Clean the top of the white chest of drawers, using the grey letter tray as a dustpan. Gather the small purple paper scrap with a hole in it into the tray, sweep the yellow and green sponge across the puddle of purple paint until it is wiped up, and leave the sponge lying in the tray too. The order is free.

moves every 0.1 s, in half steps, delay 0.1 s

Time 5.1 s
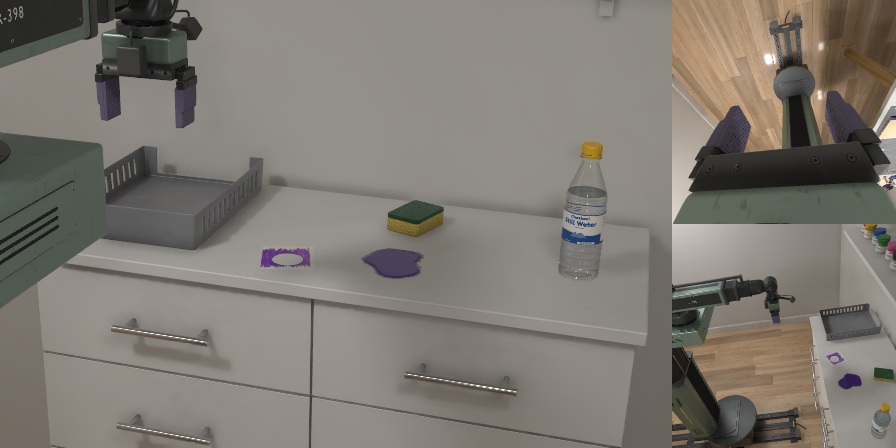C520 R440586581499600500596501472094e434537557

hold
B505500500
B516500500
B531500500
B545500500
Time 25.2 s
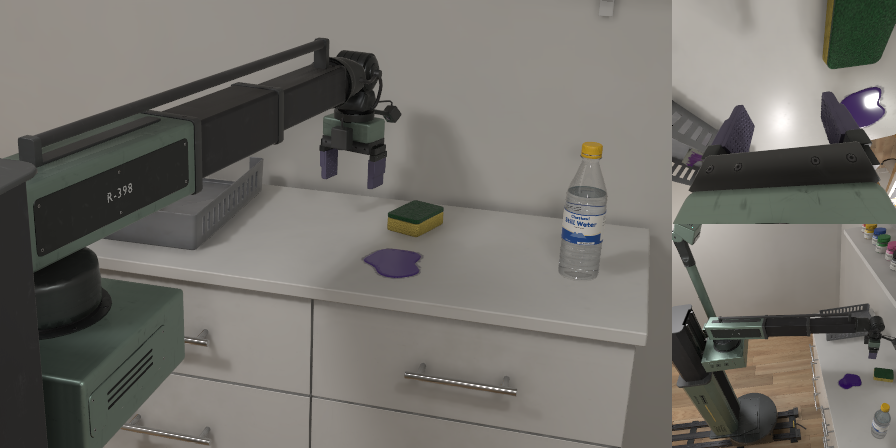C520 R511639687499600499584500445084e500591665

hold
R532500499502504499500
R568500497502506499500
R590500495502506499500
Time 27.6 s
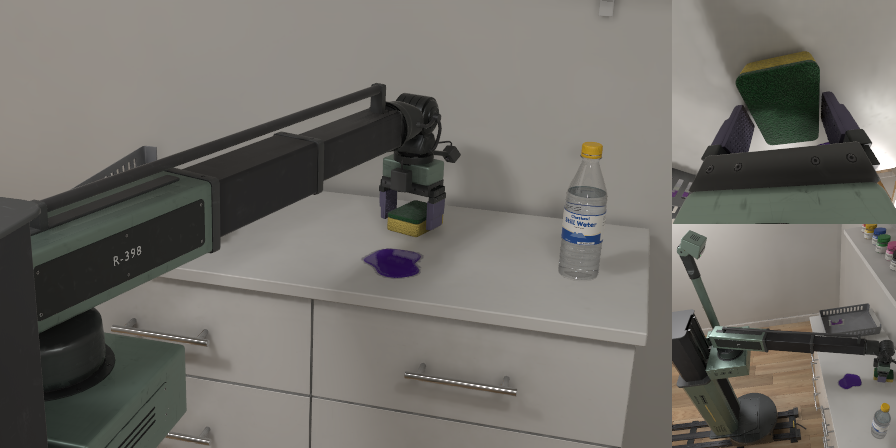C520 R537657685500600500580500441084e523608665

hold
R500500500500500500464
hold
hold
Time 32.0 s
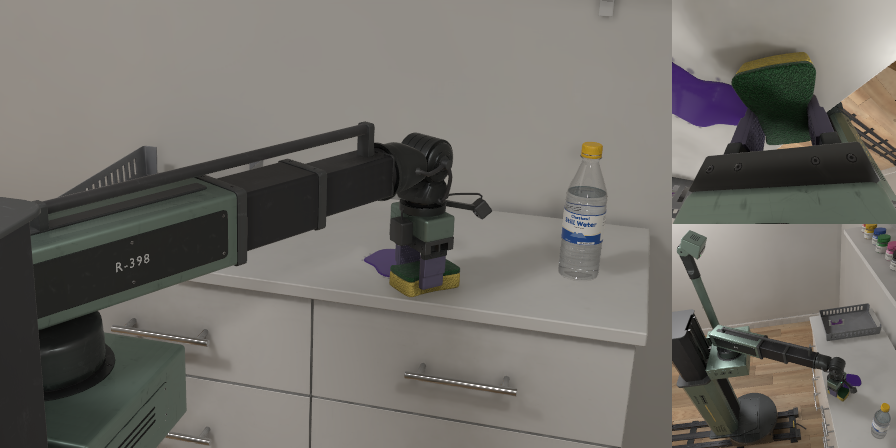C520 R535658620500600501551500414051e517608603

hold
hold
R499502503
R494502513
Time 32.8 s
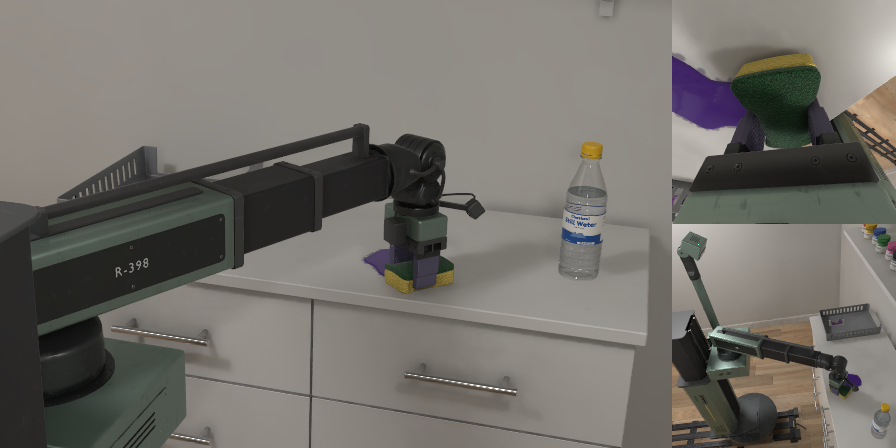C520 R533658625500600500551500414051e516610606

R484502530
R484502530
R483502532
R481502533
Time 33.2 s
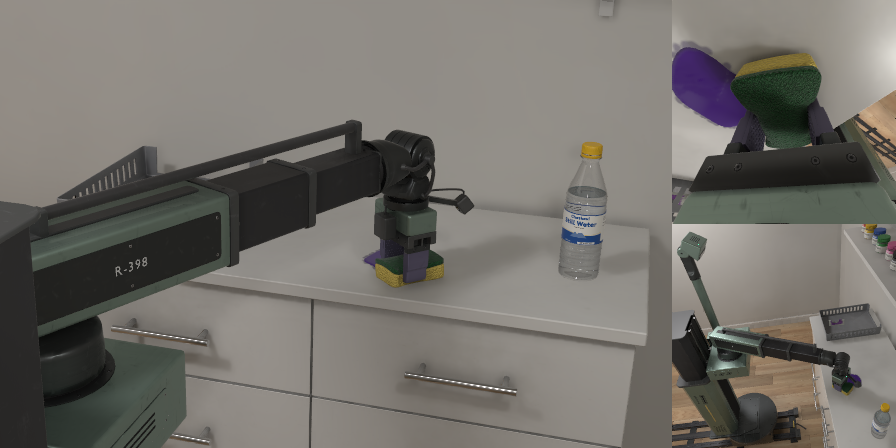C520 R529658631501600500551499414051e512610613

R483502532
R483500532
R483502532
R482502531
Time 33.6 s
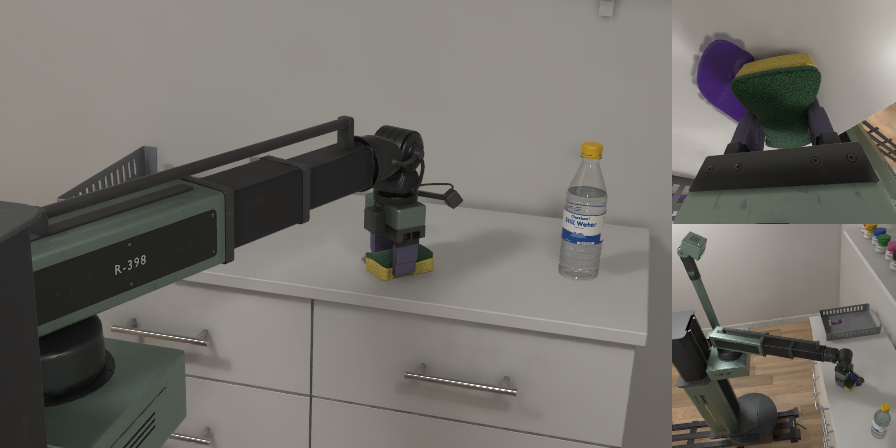C520 R526658637501600500551499414051e509610618

R482502531
R483500532
R483500532
R483502532
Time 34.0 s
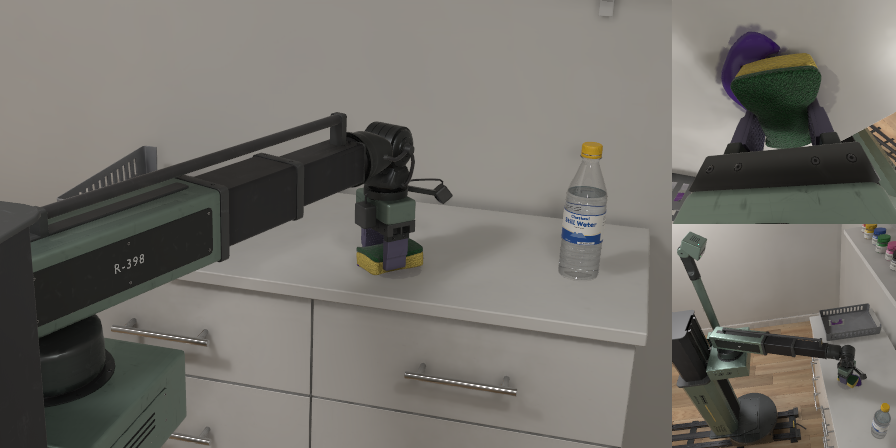C520 R522658643501600500551499414051e507610623

R481502533
R481502535
R480500536
R480500536
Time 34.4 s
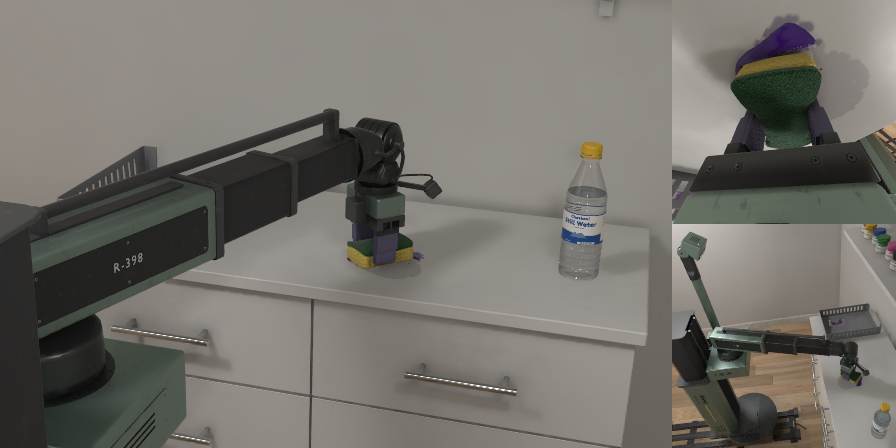C520 R518658649501600500551499414051e504610629

R481502535
R483502532
R482502531
R483500528
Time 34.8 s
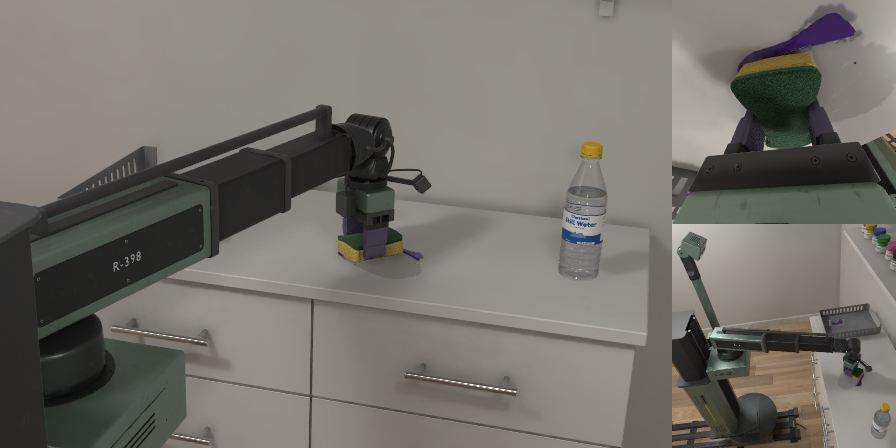C520 R515658655501600500551499414051e501610634

R485500527
R486502525
R487502522
R489502521
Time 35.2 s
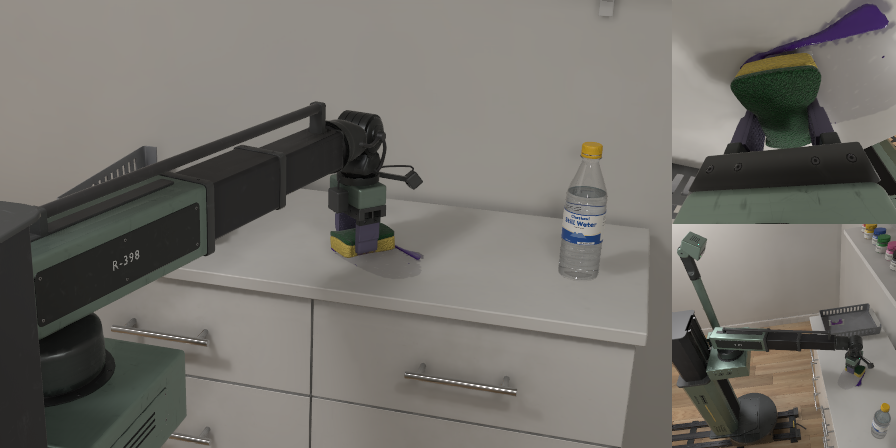C520 R512658659500600500551499414051e499610638

R491502521
R492502518
R491502516
R492502514
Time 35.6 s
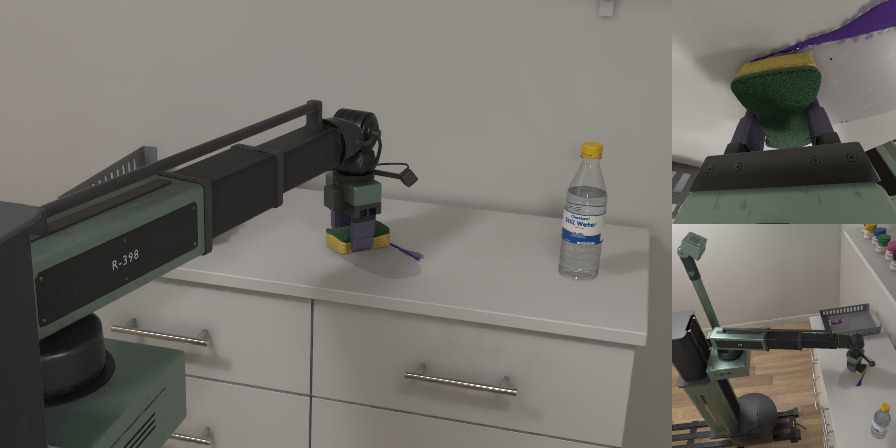C520 R510658663500600500551499414051e497610642

R494502513
R495502510
hold
hold
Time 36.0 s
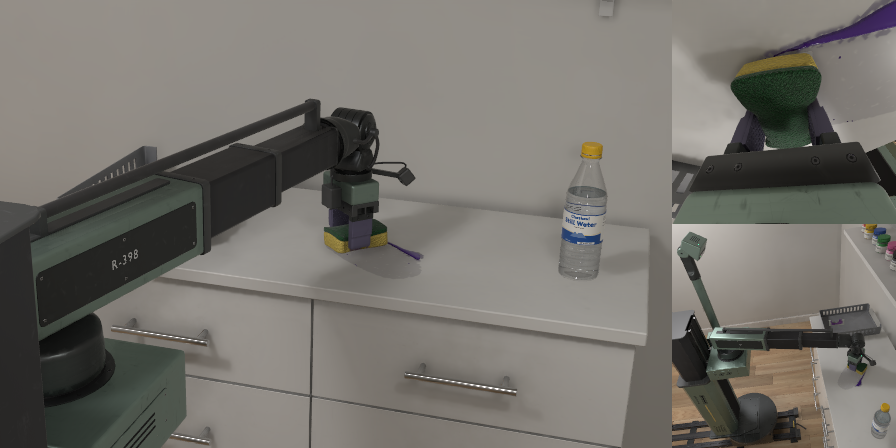C520 R510658664500600500551499414051e497610643

hold
hold
R492502486
R483502466
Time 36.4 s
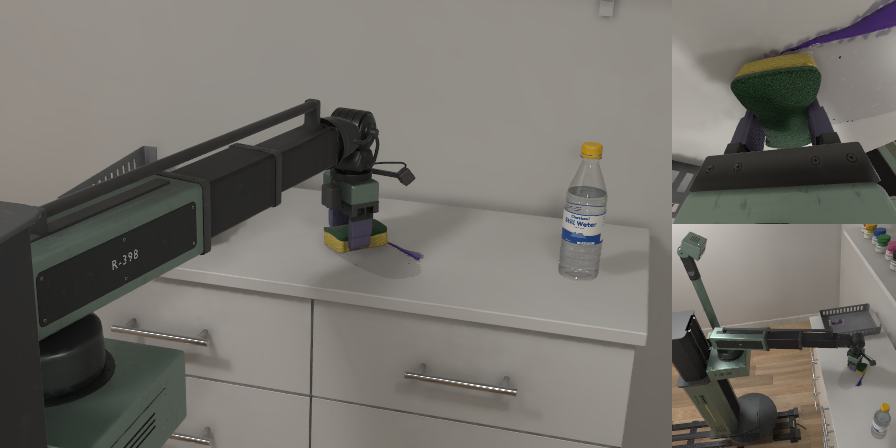C520 R509659663500600500551500414050e496610641

R462500452
R445500446
R434500451
R428500463
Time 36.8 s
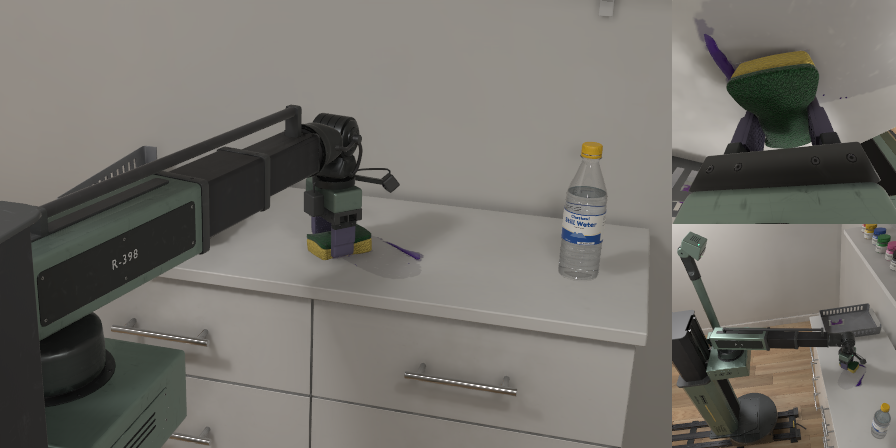C520 R501659654500600501551500414050e490610633

R427500494
R431500527
R441500553
R449500567
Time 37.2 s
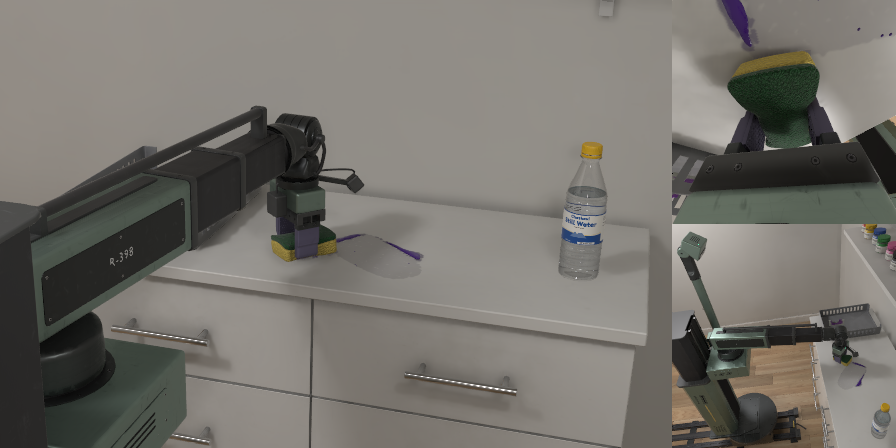C520 R485658656501600500551500414050e474610633

R456502575
R465502576
R495500575
R527500571
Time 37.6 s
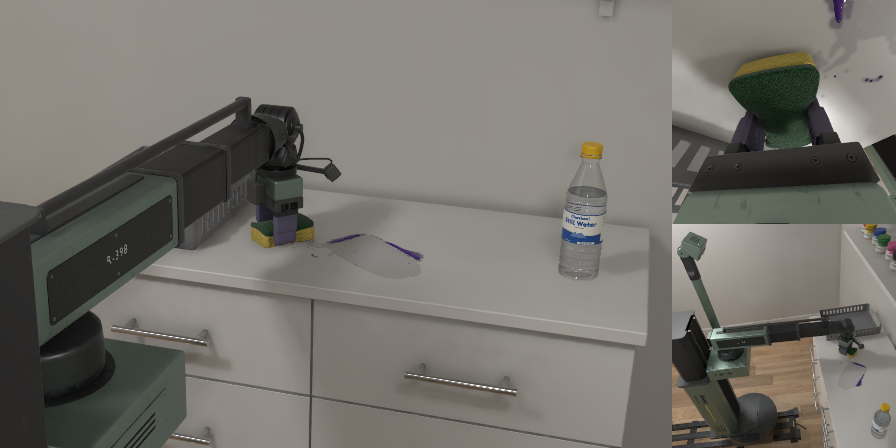C520 R479658671500600500551499414050e470610648

R555502560
R568502549
R576502537
R578500525
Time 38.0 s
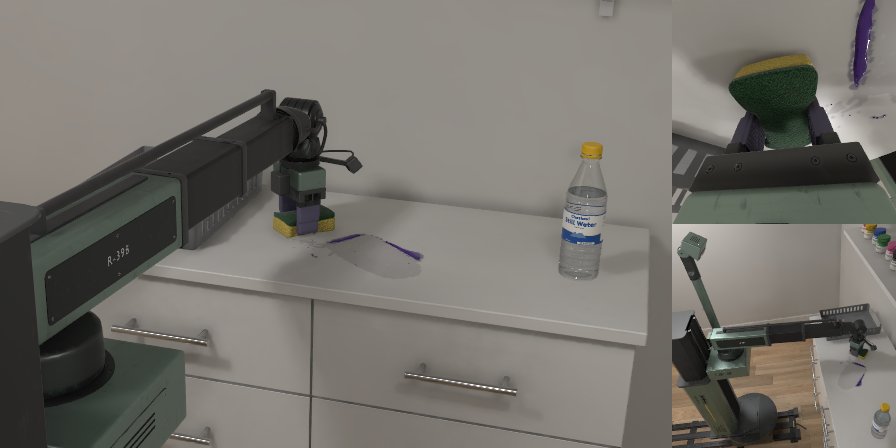C520 R492659682500600500551500414050e482610659

R568500504
R553502486
R542500475
R536500471
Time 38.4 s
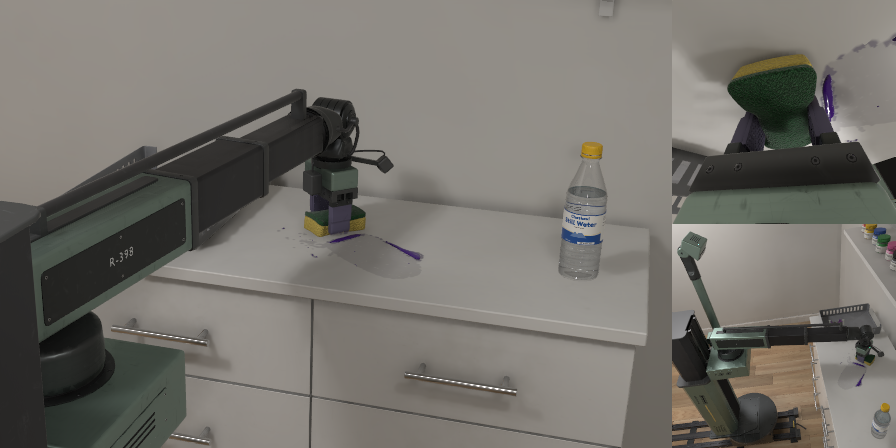C520 R503658680500600500551501414050e492610658

R533500470
R532502471
R533502470
R533500470
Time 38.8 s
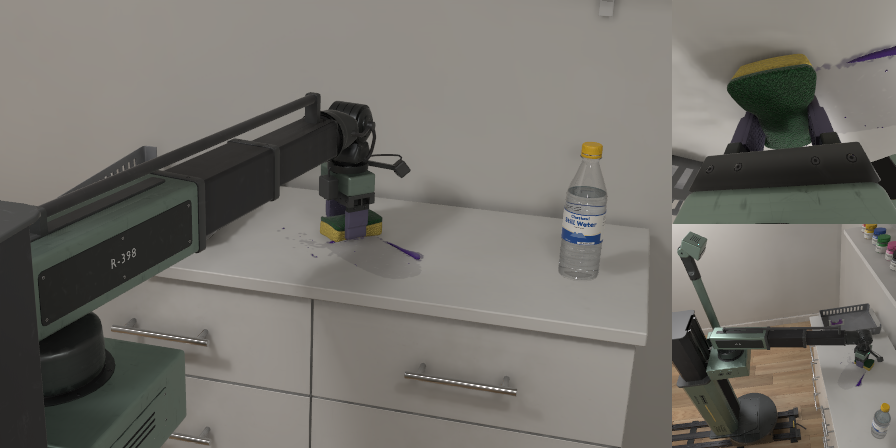C520 R510659674500600501551501414050e498610652

R532500471
R533500470
R532502471
R532502471
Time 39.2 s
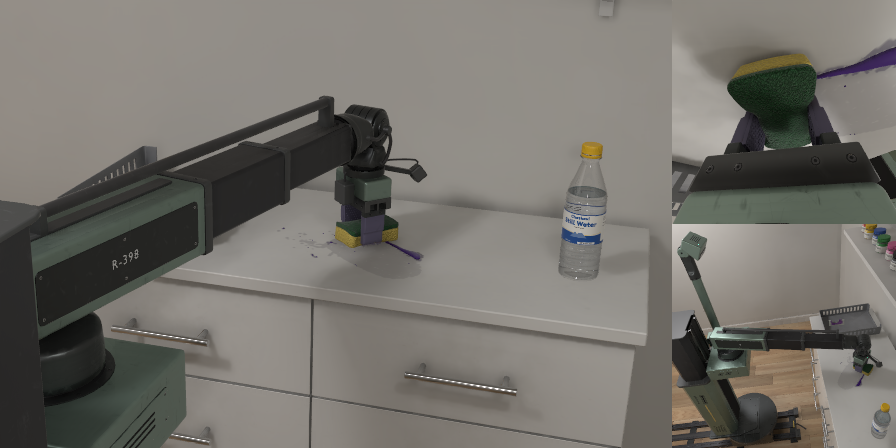C520 R516659668500600501551501414050e504610646

R530500467
R526500462
R525500460
R525502460
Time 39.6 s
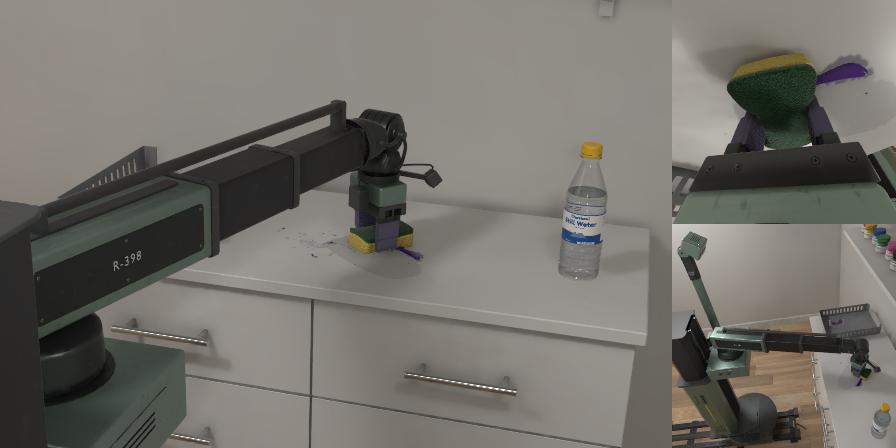C520 R522658660500600501551501414050e508610639

R524502463
R525500460
R525500460
R525500460
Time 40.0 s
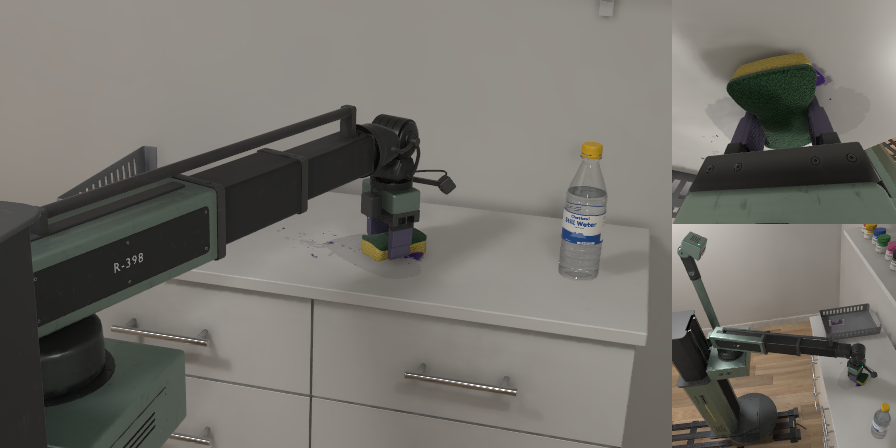C520 R527658652500600501551501414050e512610632

R523500461
R523500461
R525500460
R523500461
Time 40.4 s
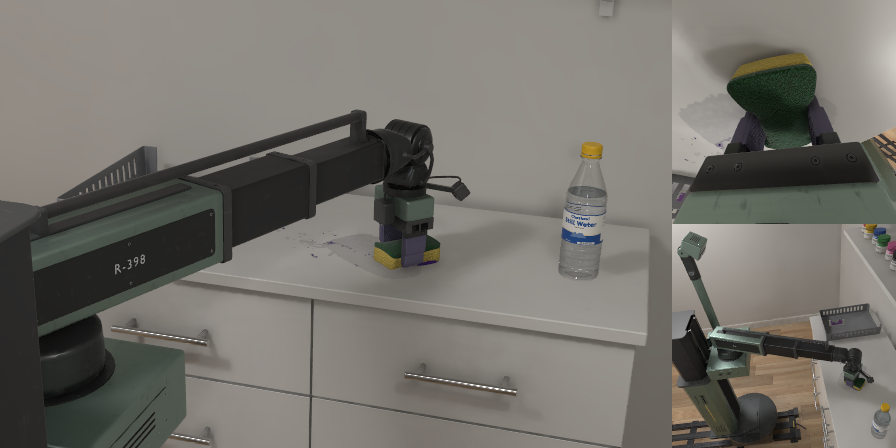C520 R532658644500600501551501414050e516610625

R519500467
R517500472
R517500476
R515500477
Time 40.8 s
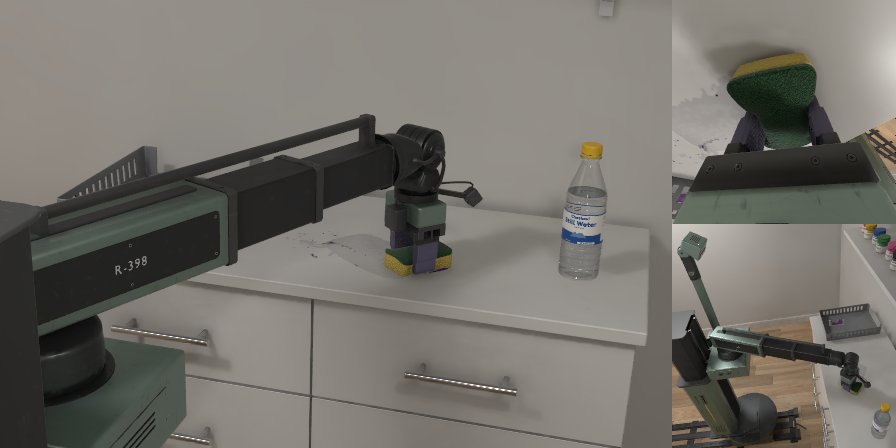C520 R535658638500600501551501414050e519610619

R515500477
R515500477
R514500480
R512500480
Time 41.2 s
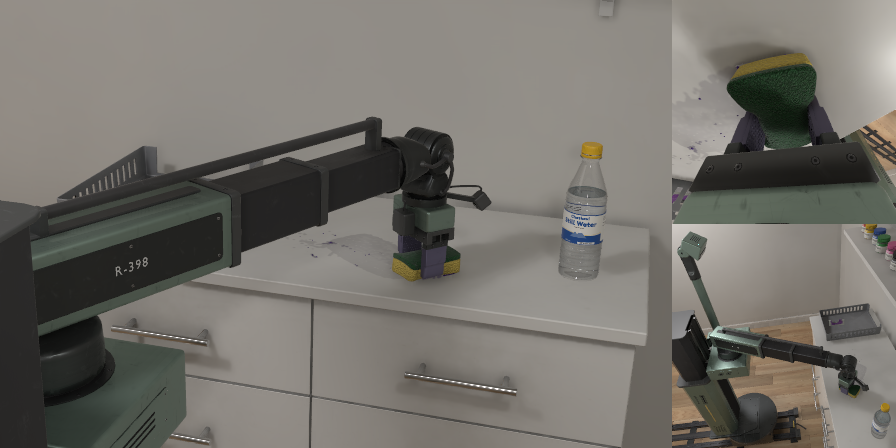C520 R538658634500600501551501414050e520610616

R512500480
R512500482
R512500482
R511500483
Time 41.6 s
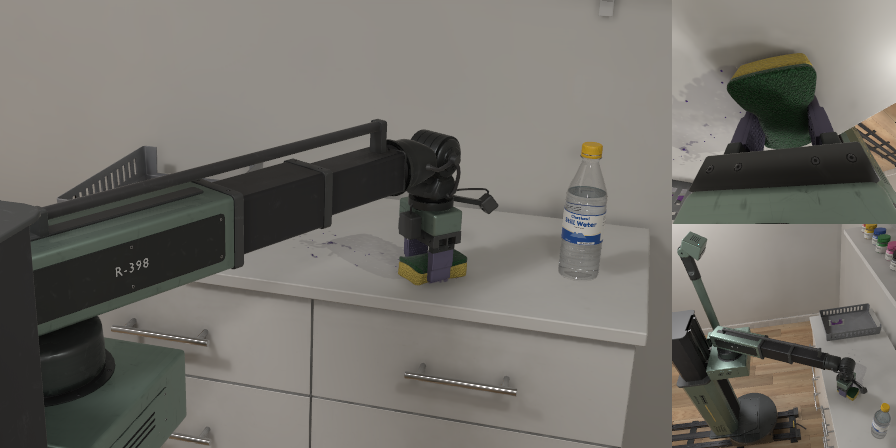C520 R540658630500600501551501414050e523610612

R511500483
R511500485
R509500486
R509500486
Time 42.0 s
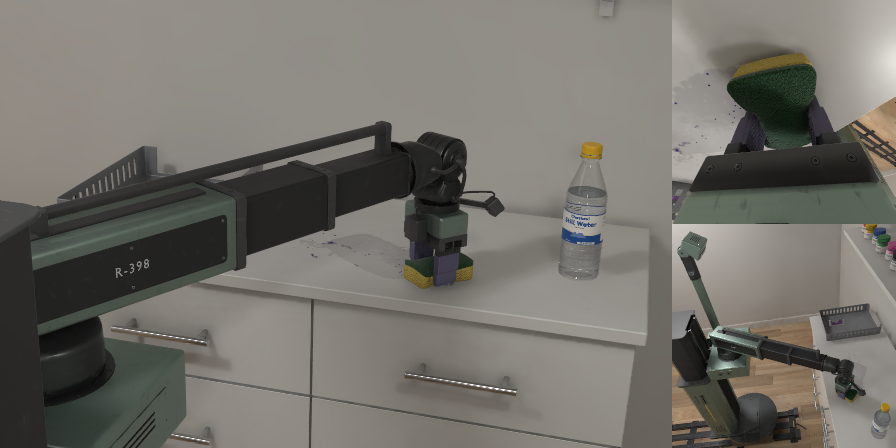C520 R542658627500600501551501414050e524610610

R509500486
R508500486
R506500489
R506500489
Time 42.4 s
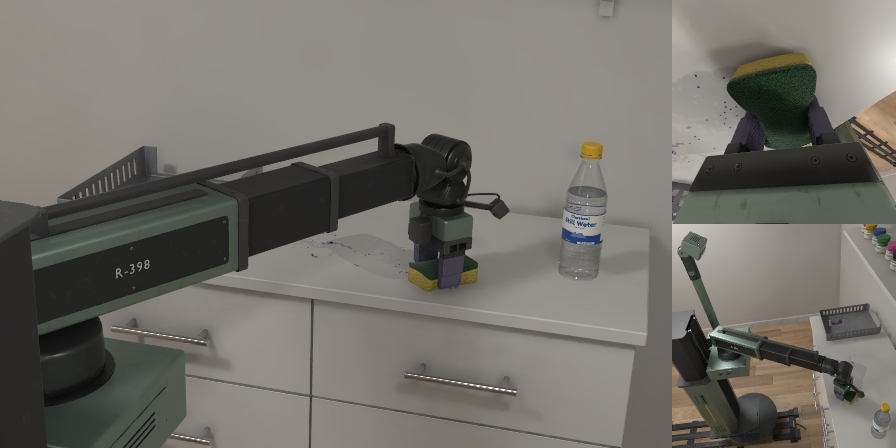C520 R543658625500600501551501414050e525610607

R508500488
R507500491
R507500491
R507500491
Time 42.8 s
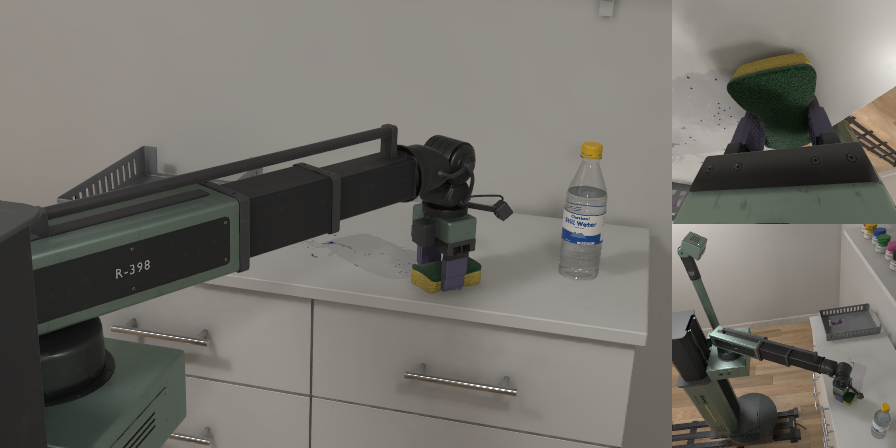C520 R544658623500600501551501414050e526610606

R505500492
R504500494
hold
hold
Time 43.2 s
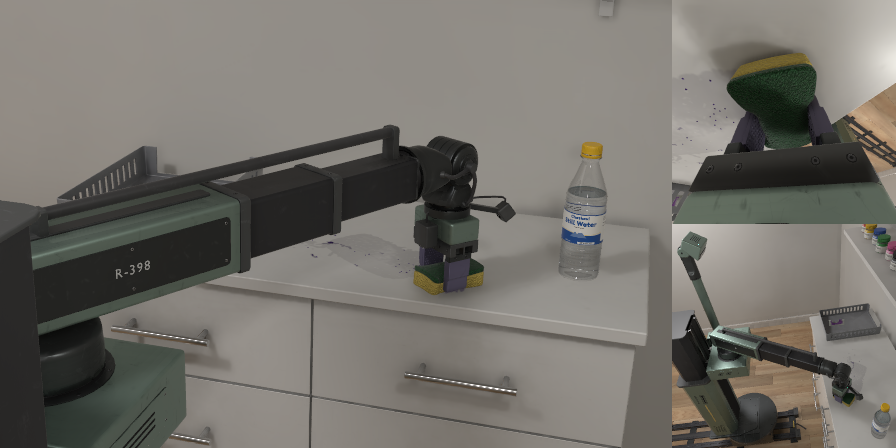C520 R545658622500600501551501414050e526610605

hold
hold
hold
hold
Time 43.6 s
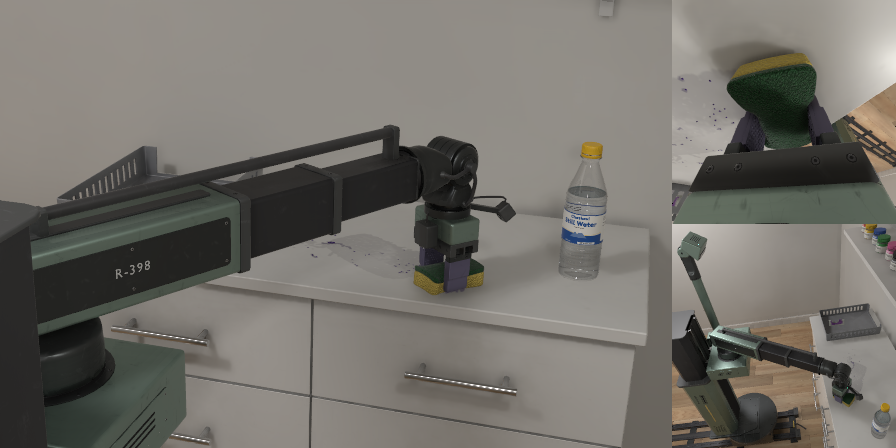C520 R545658622500600501551501414050e526610605

hold
R495500515498484501500
R486500531498470501500
R482502541500464500500
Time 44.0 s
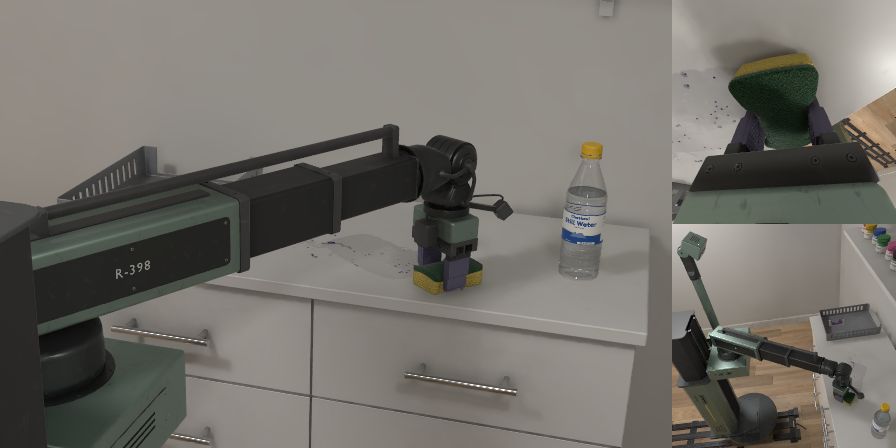C520 R544658625500600500560500420050e526610608

R481500544500462500500
R479500545500462500500
R477502541502464499500
R474502538502472499500
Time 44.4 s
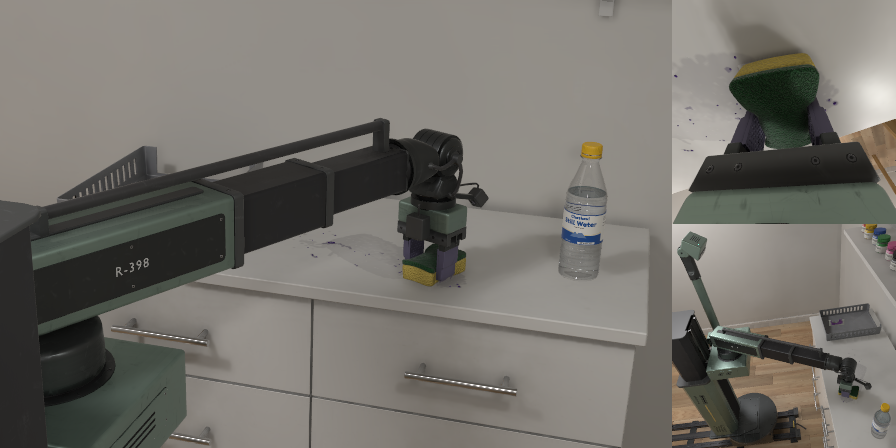C520 R540658633500600500578500437050e523610614

R469500536500480500500
R464500533
R460500530
R458502525
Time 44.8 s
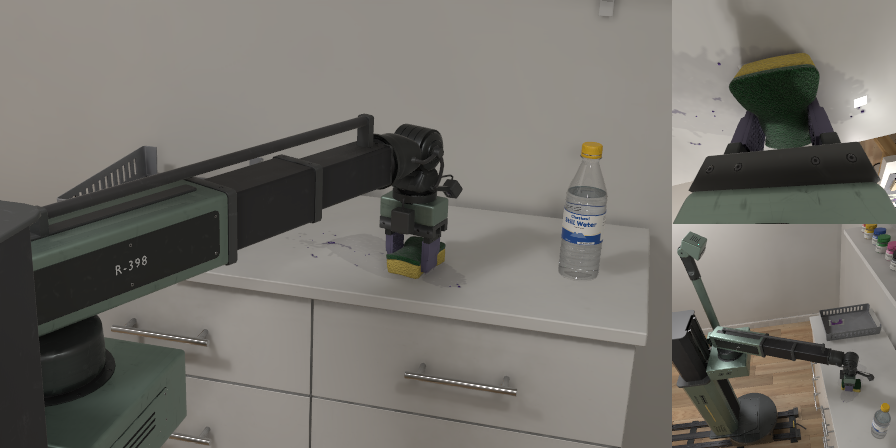C520 R532658640500600500585500447050e516610622

R457502521
R456500519
R453500518
R453500518
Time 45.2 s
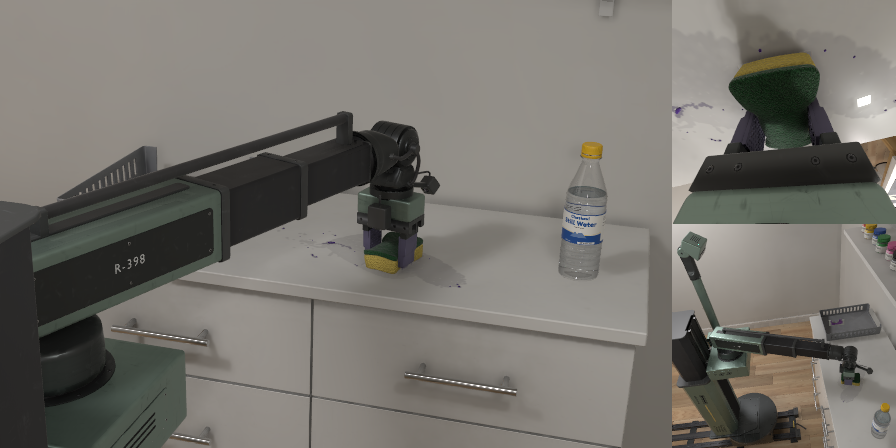C520 R524658644501600500585499447050e510610624

R453500518
R454502520
R454500520
R457500521
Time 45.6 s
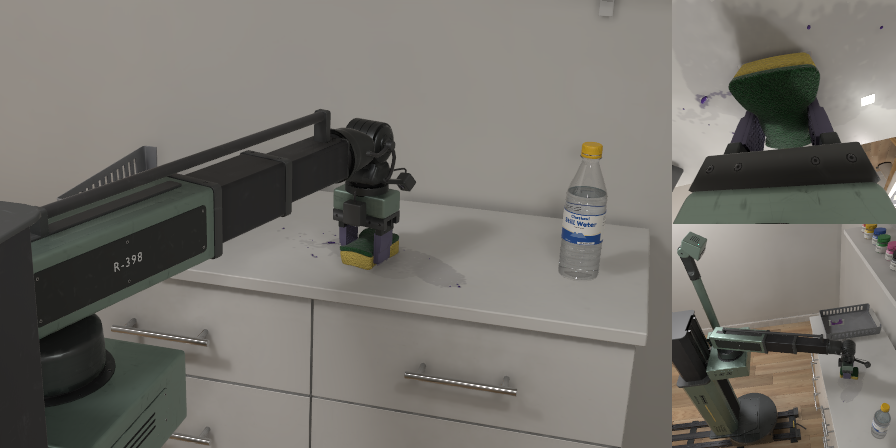C520 R513659648501600500585499447050e499610627

R457500523
R457502523
R458502525
R457500527
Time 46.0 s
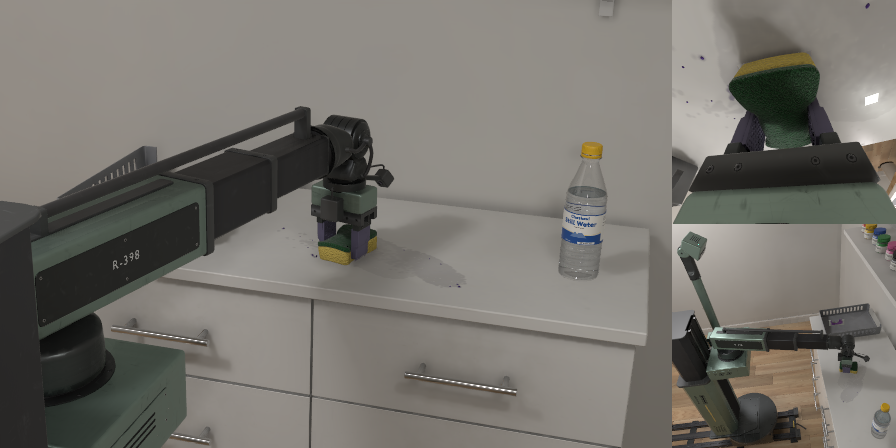C520 R505659653501600500585499447050e492610631

R457500527
R459500527
R461502528
R460502530
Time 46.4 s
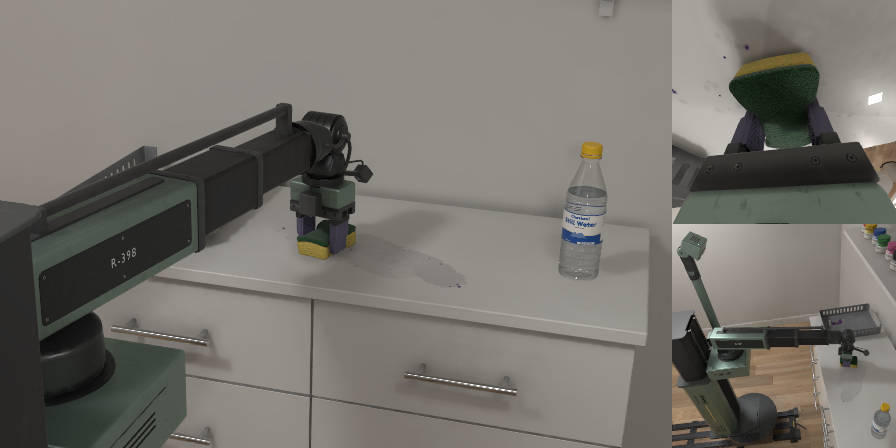C520 R496659658501600500585499447050e484610636

R460500530
R462500530
R468500527
R470502527
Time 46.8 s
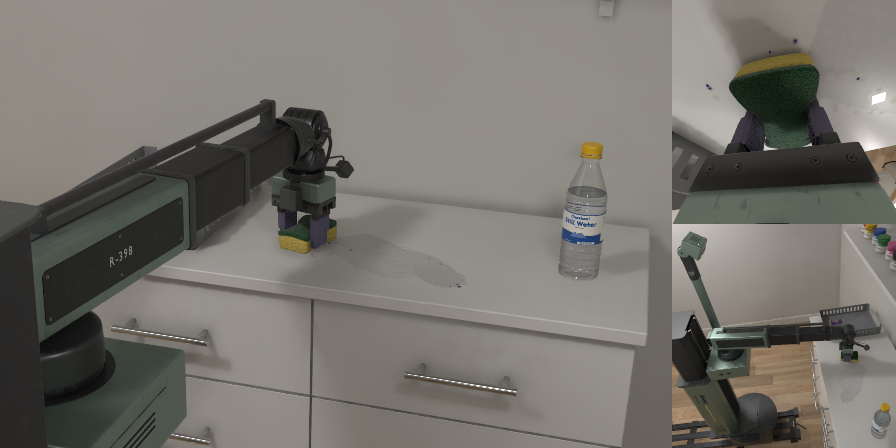C520 R489658664500600500585499447050e478610642

R473502525
R474500523
R476500522
R479500519
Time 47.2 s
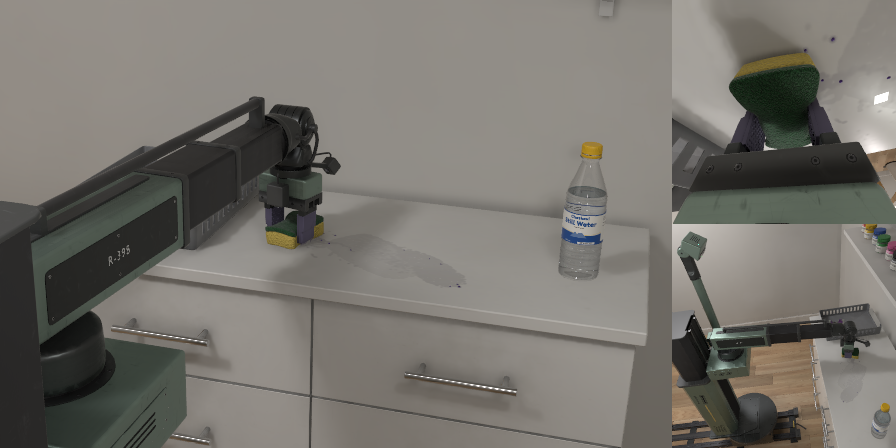C520 R483658669500600500585499447050e474610646

R482502515
R484502515
R487500511
R492500507
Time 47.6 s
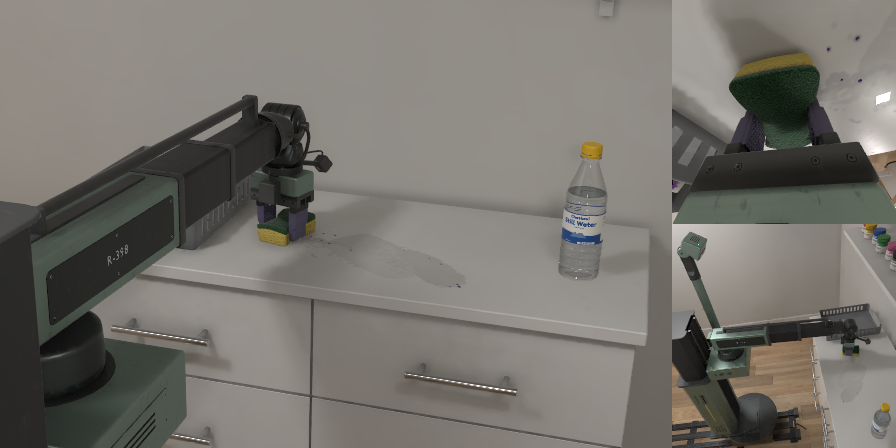C520 R480658671500600500585499447050e471610648

hold
hold
hold
R499502503
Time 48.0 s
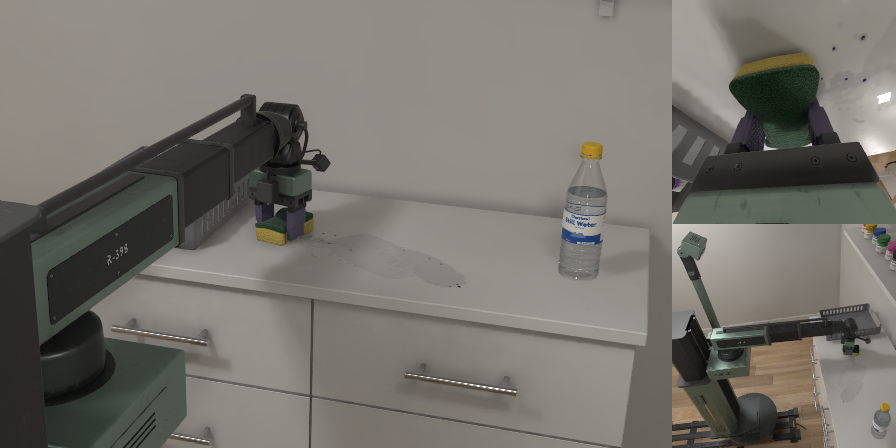C520 R480658671500600500585500447050e471610648

hold
hold
R499500503
R499492503e499492498
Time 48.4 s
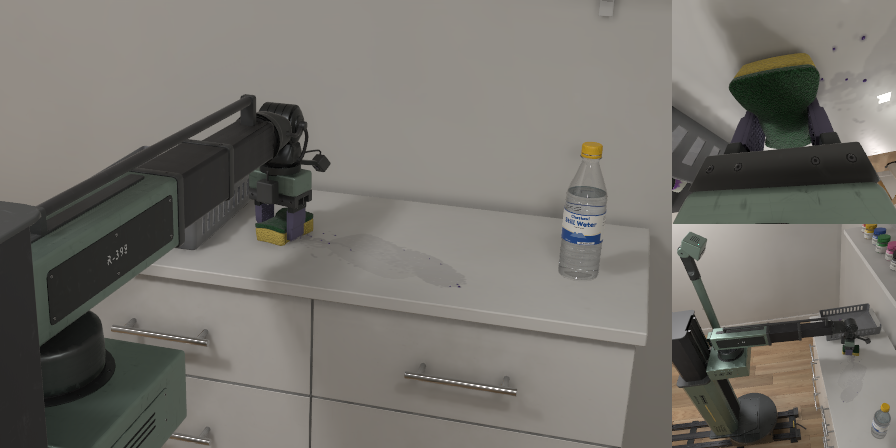C520 R480659671500600500585500447050e471610648

R499478503e499476498
R498460501e499464498
R500448500e501456497
R500440500e501454497
